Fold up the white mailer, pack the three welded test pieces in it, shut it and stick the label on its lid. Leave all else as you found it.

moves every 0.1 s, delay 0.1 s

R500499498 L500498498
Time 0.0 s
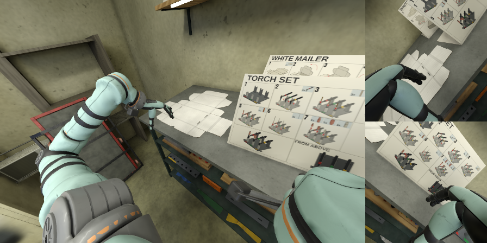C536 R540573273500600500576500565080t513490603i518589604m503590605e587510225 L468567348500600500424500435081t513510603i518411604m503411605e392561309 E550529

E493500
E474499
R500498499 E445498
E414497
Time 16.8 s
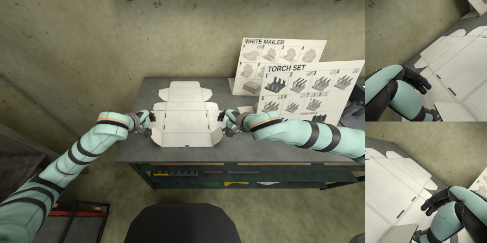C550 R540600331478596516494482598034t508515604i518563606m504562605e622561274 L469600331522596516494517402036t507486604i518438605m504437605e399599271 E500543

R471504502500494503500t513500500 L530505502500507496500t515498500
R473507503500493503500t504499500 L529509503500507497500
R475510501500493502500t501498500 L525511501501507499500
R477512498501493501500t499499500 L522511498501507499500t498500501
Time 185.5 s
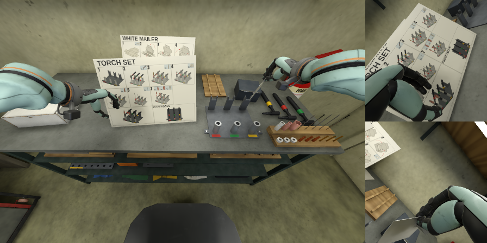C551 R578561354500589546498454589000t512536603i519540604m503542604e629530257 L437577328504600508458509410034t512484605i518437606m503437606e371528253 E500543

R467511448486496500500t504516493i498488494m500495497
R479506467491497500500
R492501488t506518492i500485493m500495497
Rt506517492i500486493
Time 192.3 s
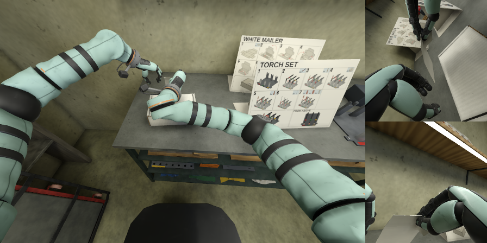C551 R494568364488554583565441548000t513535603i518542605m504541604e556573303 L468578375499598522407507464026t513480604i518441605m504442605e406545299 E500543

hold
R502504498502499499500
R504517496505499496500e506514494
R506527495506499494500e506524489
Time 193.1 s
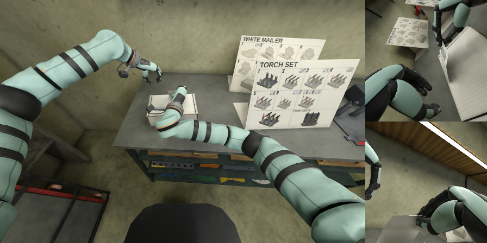C551 R496583361491547588558431543000t513535603i518542605m504541604e559585298 L468578375499598522407507464026t513480604i518441605m504442605e405545299 E500543

R502515487e499520487 L521511498
R502513488e499516488 L531517498
R502512491 L534518497
R501508494 L533517497
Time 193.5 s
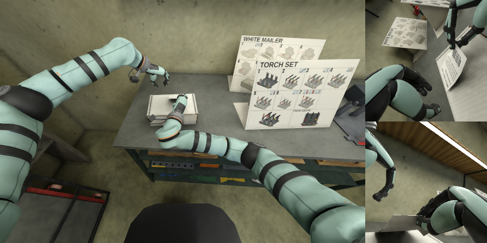C551 R497589356491547588558431543000t513535603i518542605m504541604e559594292 L477583375499598522407507464026t513480604i518441605m504442605e410547301 E500543

R501503496 L530517497
L527516498
L525516498
R500498499 L520513498
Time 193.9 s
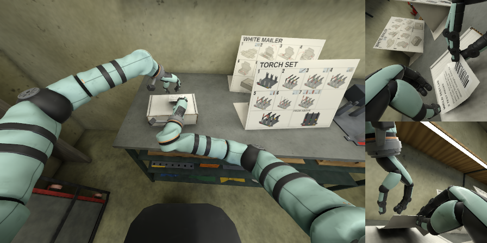C551 R497591355491547588558431543000t513535603i518542605m504541604e559596291 L490592375499598521407507464026t513480604i518441605m504442605e418551305 E500543

L511505498
hold
L500498498
hold
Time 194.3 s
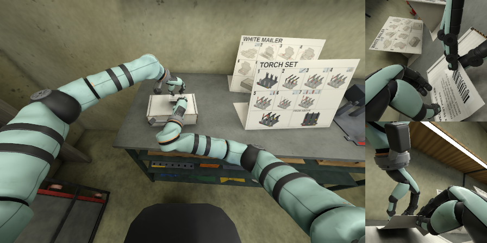C551 R497591355491547588558431543000t513535603i518542605m504541604e559596291 L493594375499598522407507463026t513480604i518441605m504442605e421552305 E500543

hold
R501500497 L501503499
R501501495 L501508499
R501501496t502505499m500499499 L500508498
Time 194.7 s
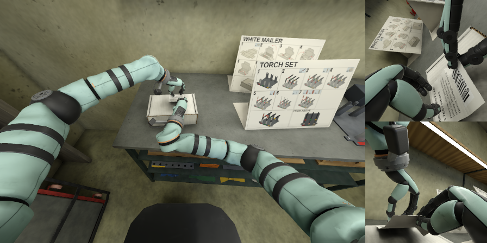C551 R497592355491547588558431543000t513535603i518542605m504541604e559596290 L494596375499598522407507464026t513480604i518441605m504442605e421553305 E500543

L500505498
L500504499
R500498499 L500504499
L500505499
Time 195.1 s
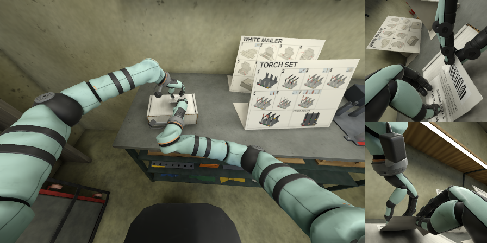C551 R497592354491547588558431543000t513534604i518542605m504541603e560597290 L493598375499598522407507464025t512479604i518441605m504442605e422555306 E500543

Lt501501501
hold
hold
Rt502505498i499496498 L500503500t502502501
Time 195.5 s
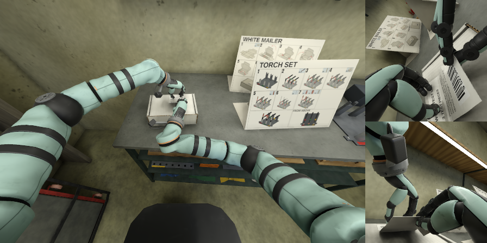C551 R497592355491547588558431543000t513534604i518541605m504541603e559596291 L493598375499598522407507464025t512479604i518441605m504442605e422555306 E500543

Rt501502500i500499500
R501498499t500499500i500501500m500501500
Rt500498500i500501500m500502500 Lt502502501
Rt500498500i500502500m500503500
Rt500498500i500503500m500503500
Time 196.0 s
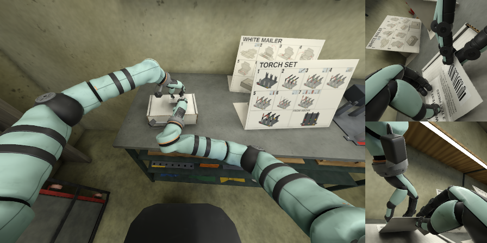C551 R497592355491547588558431543000t512533604i518542605m504542603e559596291 L493598375499598522407507464025t512479604i518441605m504442605e422555306 E500543

Rt500494500i500508500m500506501
Rt501489500i500511500m500510501 Lt503502500
Rt501487500i500510500m500509501
Rt501489500m500507501
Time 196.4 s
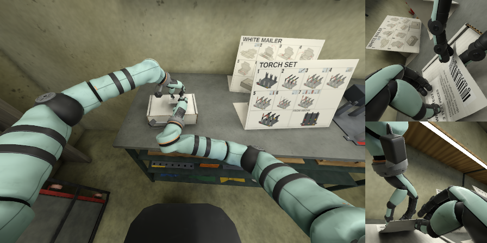C551 R497592355491547588558431543008t512528604i518549605m504549604e559596291 L493598375499598522407507464026t512480605i518441605m504442605e422555306 E500543

Rt502491500
Rt502493500
Rt503495500 Lt504501501
R500498500t503497501
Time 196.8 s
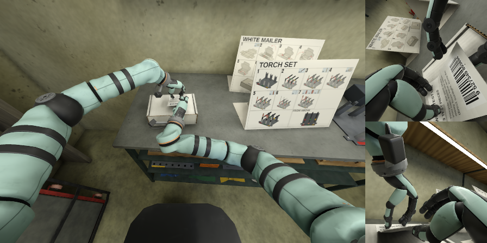C551 R497592355491547588558431543023t511519603i518555605m504555605e559596291 L493598375499598522407507464026t512481604i518442605m504442605e421555306 E500543

R501497500
R501497501t502499501 Li500498501
R502496501t502500501 Lt505501500
R503496502t502501501e501503498
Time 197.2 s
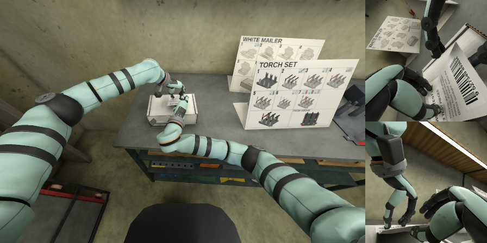C551 R497591355490547588558431543025t513518604i518555605m504555605e560596291 L493598375499598522407507464026t512480605i518442605m504442605e422555306 E500543

R504496502t500503500e500504497
R503496501t499503500
Rt498504499
Li500501500
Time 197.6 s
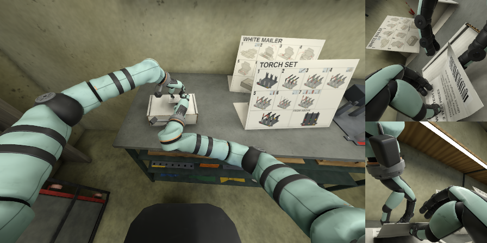C551 R498590355490547588558431543024t515518605i518555605m504555605e560597290 L493598375499598522407507464026t513480604i518440606m504442605e422555306 E500543

Rt497505499
Rt499503500
hold
R500500500 L500504497
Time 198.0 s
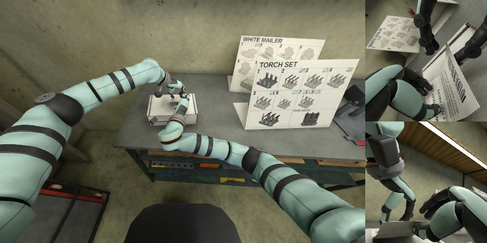C551 R498590355491547588558431543020t512523604i518555605m504555605e560597290 L493598375499598522407507464026t512480604i518441606m504442605e422555306 E500543

R500503500 L500504494i500501499
R500504499 L501503491t505501501e496499499
R500504498 L501503490t506502501i500501499
R501504499 L501503490
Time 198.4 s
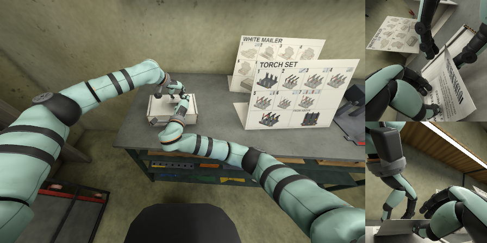C551 R498591355491547588558431543019t513523604i518555605m504555605e560598289 L494598373499598522407507464025t511479604i518442605m504442605e420554305 E500543

R501505499 L501503490t507503501i500499500
R500503499 L501503490t507504501
L501503489
L500503490t510505501
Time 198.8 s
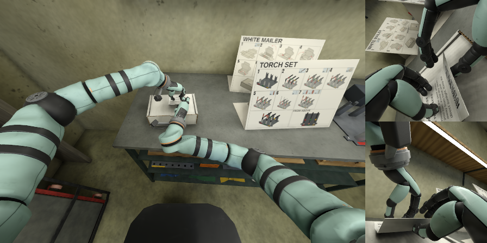C551 R498594355491547588558431543019t513523604i518555605m504555605e560598288 L494598370499597522407507464023t510478604i518442605m504442605e418553304 E500543

R501497497
R501497495 Lt509506501
R501497495
R500497496 Lt508506501
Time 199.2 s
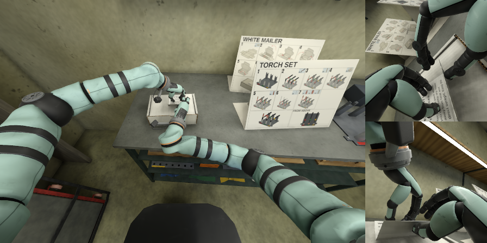C551 R498593354490547588558431543019t513523604i518555605m504555605e561599288 L494598368499598522407507464024t512478604i518441605m504442605e417553304 E500543

R500496496 Lt508507501
R500496495
R500497495
R500497495 Lt508507501
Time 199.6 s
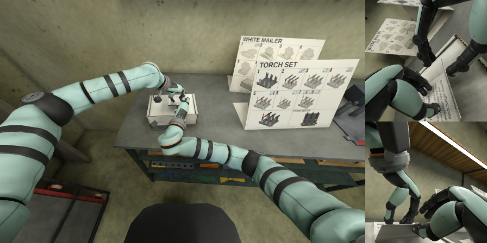C551 R498592353491547588558431543019t513523604i518555605m504555605e560599288 L494598368499598522407507464025t513479604i518441605m504442605e417553304 E500543

R500496496 Lt508507501
R500496496 Lt508507501
R501497495 Lt508507501
R501497495 Lt507507501
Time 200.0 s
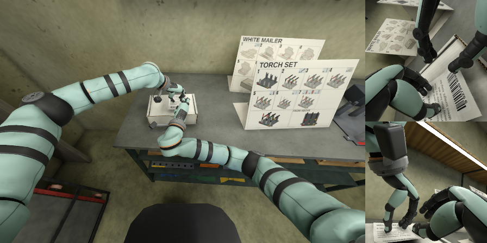C551 R498591351490547588558431543019t513523604i518555605m504555605e560600287 L494598368499598522407507464025t513479604i518441605m504442605e417553304 E500543

R500497496
R500497496 Lt507508501
hold
Lt506508501
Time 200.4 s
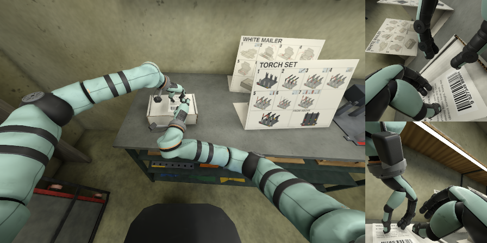C551 R498590349491547588558431543019t513523604i518555605m504555605e560601286 L494598368499598522407507464025t514480604i518441605m504442605e417553304 E500543

R500499500
hold
R507494494
R519487483e517503497
R531483478e527504495 L500503494
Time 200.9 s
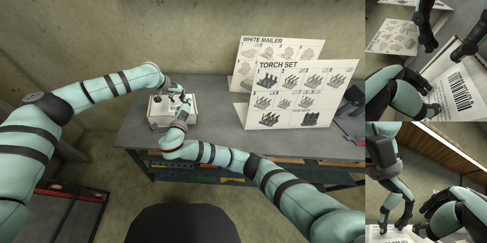C551 R501589347490547588558431543019t513523604i518555605m504555605e561601286 L494598368499598522407507464026t514480604i518441605m504442605e417553304 E500543

R540482482e534502493 L500503487t505508501
R546481486e539499491 L500503482
R548482488e543495490 L500503481t505506501
R550482490e545492489 L500503480t505504501
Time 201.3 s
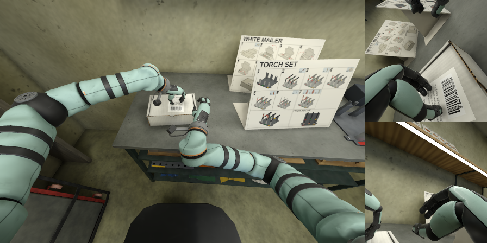C551 R518581340490547588558431544019t513523604i518555605m504555605e576602283 L494598363499598522407507464029t514483605i518441605m504442605e414553303 E500543

R551482490e546489486 L499503480
R539486492e536490488 L500503480t504501501
R518493496e516494494 L500502480t504501500
L499495484t504500500
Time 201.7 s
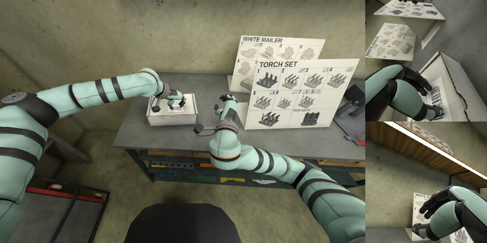C551 R536575336490547588558431544019t513523604i518555605m504555605e594598277 L494598355498597522407507464030t513484605i518441605m504442605e409552302 E500543

L498483491t504499500
L495472496t498497500
L489466497t496496499
L480465498
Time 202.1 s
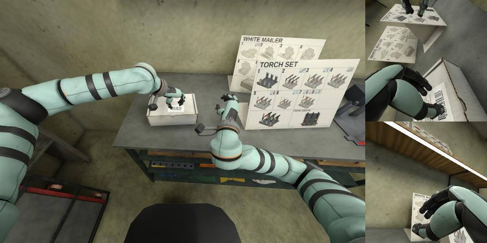C551 R536575336490547588558431543019t513523604i518555605m504555605e595598276 L492590351499598522407507464029t516483605i518441605m504442605e407548300 E500543

L470465500
L464467501
L463467502
L472475501
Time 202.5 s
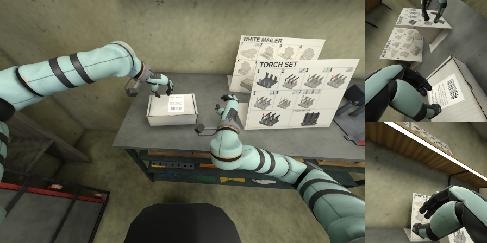C551 R536575336490547588558431543019t513523604i518555605m504555605e595598277 L479576352499598522407507464026t513480604i518441605m504442605e398540295 E500543

L487488500
hold
hold
hold
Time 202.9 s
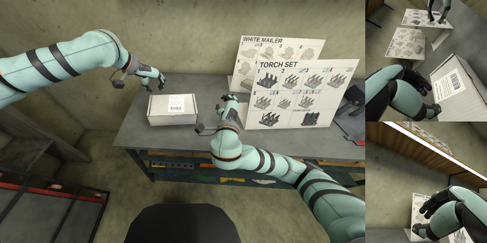C551 R536575336491547588558431543019t513523604i518555605m504555605e595598277 L474571352499598522407507464026t513480604i518441605m504442605e394537292 E500543

L513513509500504500500
L525527519500507500500
R501499500 L530533524500508500500
L531533524501508500500
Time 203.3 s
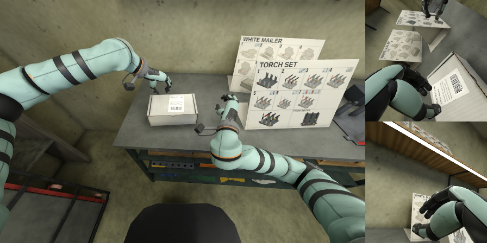C551 R536575336491547588558431543019t513523604i518555605m504555605e596598277 L481579358501598521405507470026t513480604i518441605m504442605e400542296 E500543

L529532522501507500500
L524529519501506500500
L516523512501504500500
L509516507
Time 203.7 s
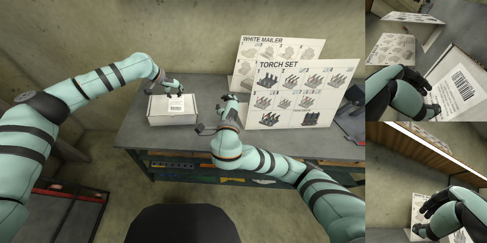C551 R536575336491547588558431543019t513523604i518555605m504555605e595598276 L492593367503598520402507480026t513480604i518441605m504442605e415552303 E500543

L504512504e509506502
L502510503
L501505505
L500501508
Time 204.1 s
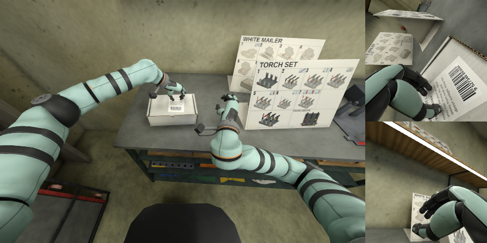C551 R536575336491547588558431543019t513523604i518555605m504555605e595598277 L494598370503598521402507481026t513480604i518441605m504442605e419555305 E500543

L500501509t499500500
L499501510
L499501511
L499500510t497500500
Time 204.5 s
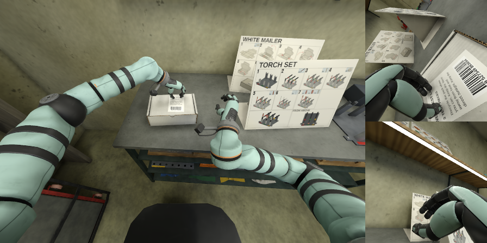C551 R536575337491547588558431543019t513523604i518555605m504555605e595598277 L494598374503598521402507481025t514479604i518441605m504442605e423556306 E500543

L499493506t497501501
L498484501t497501501
L494473496t499500500
L489467492t501500500
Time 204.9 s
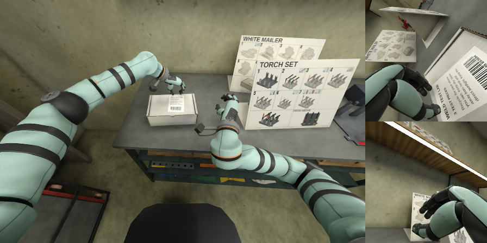C551 R536575336491547588558431543019t513523604i518555605m504555605e595598276 L493594376503598521402507480026t512480605i518441605m504442605e425554306 E500543

L479464487
L471463483
L467463482e468480487
L469465483
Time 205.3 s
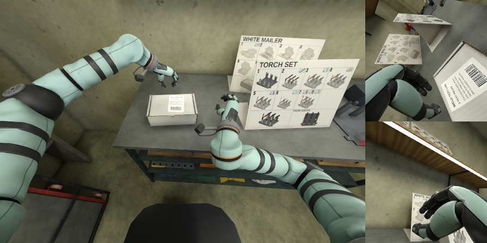C551 R536575336490547588558431543019t513523604i518555605m504555605e595598277 L483579371503597522402507480026t513480605i518441605m504442605e415547304 E500543

L481478489
L493492495
hold
hold
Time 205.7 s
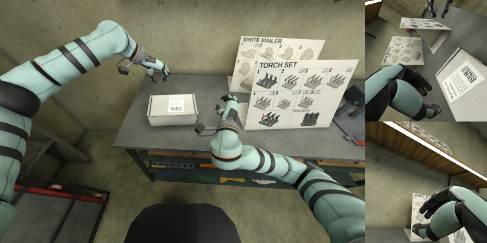C551 R536576336491547588558431543019t513523604i518555605m504555605e596598277 L476571367503598522402507480026t513480605i518441605m504442605e407542300 E500543

L512514504
L524530508
L528536509
L527536509
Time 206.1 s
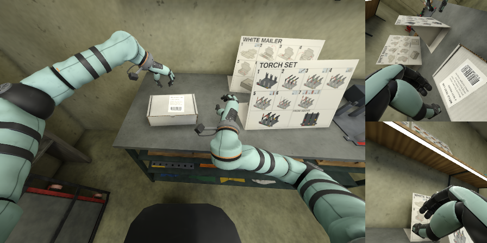C551 R536576336491547588558431543019t513523604i518555605m504555605e596598277 L483580370503598521402507481026t513480605i518441605m504442605e411546302 E500543

L524533508
L519528506
L512521503
L506514501
